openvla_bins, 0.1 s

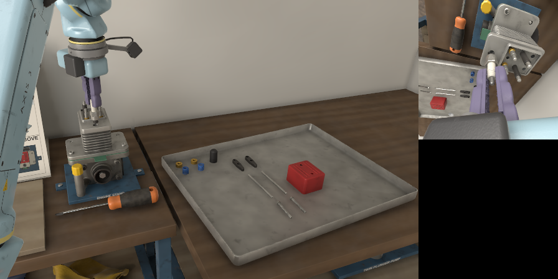R -222 -77 749, -3 88 48, -77 -32 54, 9. Base. Camera 507, 3 -88 -48

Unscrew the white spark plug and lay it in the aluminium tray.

130 117 123 128 131 130 0 128 128 128
